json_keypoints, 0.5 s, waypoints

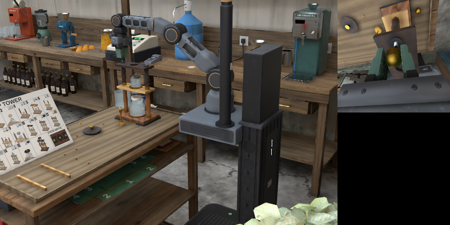R 629 81 372, 0 1 -100, -10 -100 -1, 27. Base. Camera -890 1695 833, 56 -75 -34, -81 -59 -4
{"arm": {"points": [628.4, 79.9, 491.7, 630.7, 104.6, 372.0, 626.3, 58.0, 371.5]}, "base": [0.0, 0.0, 0.000]}

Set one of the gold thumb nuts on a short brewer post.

{"arm": {"points": [631.7, 74.7, 477.4, 632.0, 86.4, 357.5, 630.1, 66.5, 357.2]}}
